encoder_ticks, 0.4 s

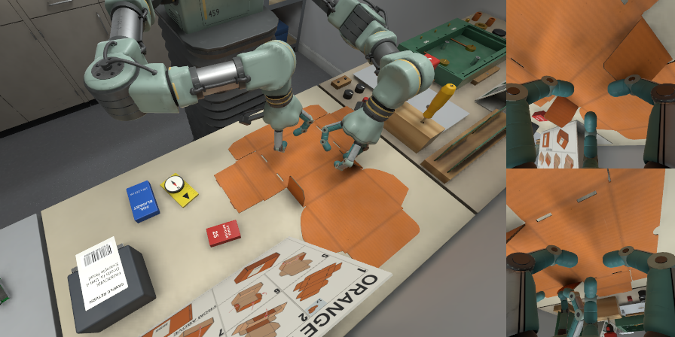R joints 84 29 -84 102 -123 95 97, 502 -52 82, 6 25 -97, -61 78 16, 36, tips 0 -27 132, 22 13 132, -22 13 132. L joints 74 11 -62 57 -135 110 77, 617 25 62, -6 -35 -93, 30 89 -35, 48, tips 0 32 133, 27 -16 133, -27 -16 133. Torso joints 357. Base. Camera 807 -365 578, -46 30 -84, 54 84 1
3000,2376,1091,3214,651,3126,3157,36,0,-27,132,22,13,132,-22,13,132,2893,2175,1345,2693,515,3298,2926,48,0,32,133,27,-16,133,-27,-16,133,357,0,0,2048

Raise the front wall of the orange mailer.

3080,2269,954,3397,568,3172,3025,31,0,-25,132,21,12,132,-21,12,132,2959,2143,1231,2678,544,3333,2655,56,0,36,137,32,-19,138,-32,-19,138,357,0,0,2048
